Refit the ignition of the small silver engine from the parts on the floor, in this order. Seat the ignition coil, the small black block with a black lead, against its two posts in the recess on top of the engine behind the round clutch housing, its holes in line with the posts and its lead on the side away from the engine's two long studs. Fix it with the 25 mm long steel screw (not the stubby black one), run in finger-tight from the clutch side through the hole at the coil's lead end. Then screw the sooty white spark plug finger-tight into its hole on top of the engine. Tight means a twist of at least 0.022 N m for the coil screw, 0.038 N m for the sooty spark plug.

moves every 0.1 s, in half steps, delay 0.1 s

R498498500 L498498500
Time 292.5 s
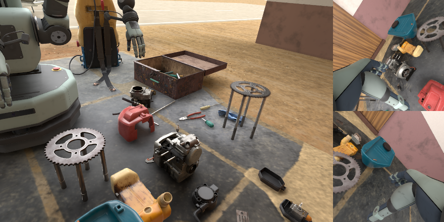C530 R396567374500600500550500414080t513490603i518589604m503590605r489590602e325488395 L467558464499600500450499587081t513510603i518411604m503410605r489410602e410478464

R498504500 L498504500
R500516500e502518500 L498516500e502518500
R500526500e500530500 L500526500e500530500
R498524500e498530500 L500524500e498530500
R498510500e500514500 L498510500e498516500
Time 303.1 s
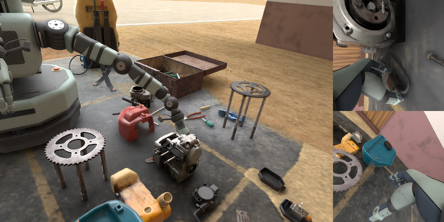C530 R396573374500600500550500413080t513490603i519589604m504590605r490567601e325493395 L532659447545589508483500599038t513495605i512427605m505462553r491464547e453577480

Rr502466454
Rr501489468
Rr501498485
hold
R500498500500500498500t500502501i500495501m500498500r500500498 L498492500t502468495i503532494
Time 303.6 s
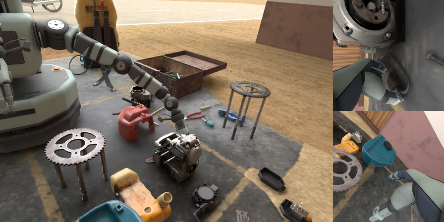C530 R396573374500600500550500413080t513489603i520589604m505590605r492534557e325493395 L532659447545589508483500599038t513495605i512427605m505462553r491464547e453577480

R502496500502496494500t500505501i500492501m500494500 L498478498t502465493i503535492
R504492498505492490500t500508501i500490501m500491500 L496460498i504536492
R506488496509488484500t500510501i500490500m500490500 L494446500t502464492
R510486497511484481500t500511500i500489500m500489500 L494436502i504536491
R510486497511482479500t500511500i500489500m500489500 L494418500500502500500e510414537
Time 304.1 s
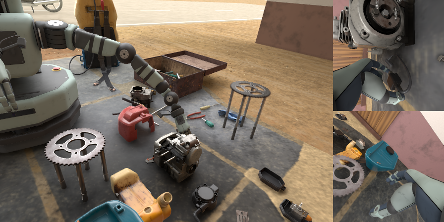C530 R398570374511599506558499418063t513501605i520574605m505578605r491534556e318493389 L531648446545589508483500599038t513494605i514427606m505462553r491464547e457559483

R512488497511480479500t500511500i500489500m500489500e477510479 L494402498498504502500e503414548
R512486495511480477500t500511500i500489500m500489500e457524453 L492392496496510506500e495424546
R512484495513480475500t500511500i500495500m500489500 L492388496495516510500t502463491i506537491e492436540
R510486493513480475500t500505500i500496500m500495500 L494384496493520514500
R512484495513480475500t500503500m500496500 L496382496489524515500
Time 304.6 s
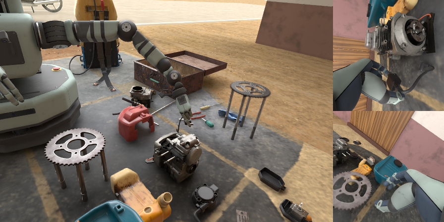C530 R403567373530593521571493430033t513516605i520562606m505562605r491534556e306500377 L530621445539592500494503600038t514495605i511427605m505462553r491464547e456540495

R512486495513482477500i500498500 L496384496489526515500
R514486495513482477500t501512497i500493498m500493498r500500498 L496384496491526516500
R514486495513480475500t500502500i501500500m500499500r500499500 L490386493491526516500
R512488495513480477500i500501500m500501500 L481394487489526515500
R514486495511480477500r500500501 L459410474489528517500t502462491i505538490
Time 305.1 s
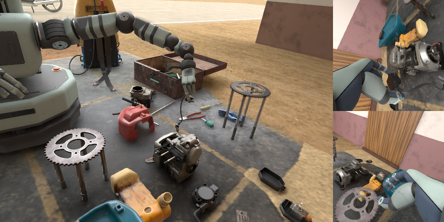C530 R407563372544581539581483443026t513520604i520559605m505559605r491533555e298511367 L527591443522596483518513597038t514495604i512427605m505462553r491464547e455534495

R514486495511480475500 L436430460491528518500
R514488495513480475500 L423446451491526516500
R514486495513480477500 L415460449491524516500
R514486495513480477500 L413466447491524516500
R514488497513482475500 L415468447491524514500
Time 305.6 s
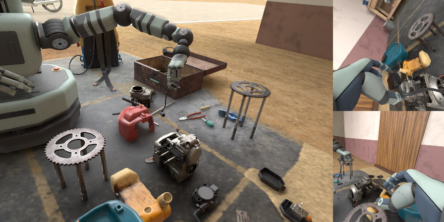C530 R412559371551565556585470457029t513518605i520560605m505560605r491534556e297523361 L506577430502596472538525589038t512494604i518427606m505462553r491464547e453526497

R516488497513480475500 L413468445491524514500
R516486495513480477500 L413466445491524516500
R516488495513480477500 L413466445491524516500
R516488495513480475500 L413466445491524514500
R516486495513482475500 L413466445491524514500
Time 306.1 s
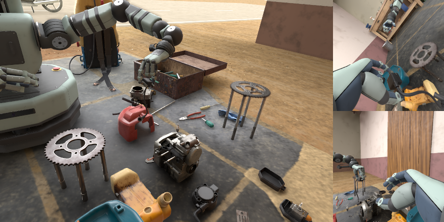C530 R416555370552545573583455468029t513518605i520560605m505560605r491534556e303537358 L481569415482593467553538576038t511494604i518427606m505462553r491464547e452523496

R516486497513482475500 L415466445491524516500
R516486497513480475500 L415468447491524516500
R516488497513480477500 L413468445491524516500
R514488497513482479500 L413466445491524514500
R512488497511484479500 L415468445491524514500
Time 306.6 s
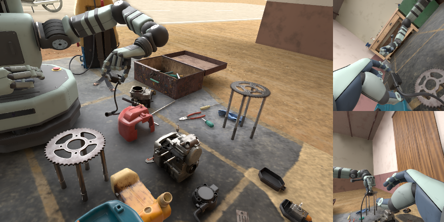C530 R421551369545525586577440477029t513518605i520560605m505560605r491534556e316553360 L457560400462586466562551559038t511494604i518427606m505462553r491464547e453525490

R510490497509488484500 L413466443491524516500
R506494498507492490500 L417468445491522516500
R502496500 L417468447491522514500
L423470449491520514500
L436476460493516510500
